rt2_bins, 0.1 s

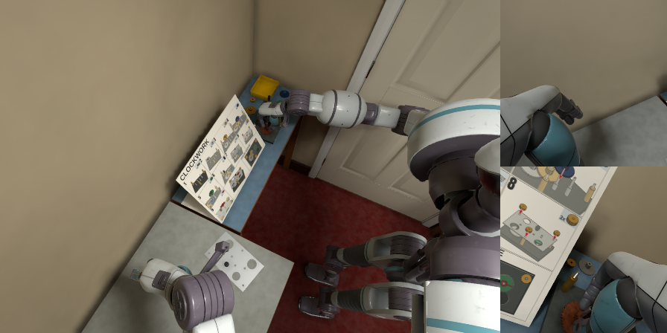R 531 -503 850, 1 -1 -100, 94 -34 1, 6, tips 21 39 153, 24 77 155, 9 55 93. L 595 249 1149, 0 0 -100, -100 0 0, 119, tips 21 14 152, 30 -130 154, 6 -130 154. Base. Camera 403 280 1897, 12 -47 -88, -96 -28 2

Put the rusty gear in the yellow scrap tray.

0 128 128 127 128 128 128 242 128 128 128 128 128 128 128 128 128 128 128 128 128 128 128 0 128 128 128 128 128 128 128 128 128 128 128 128
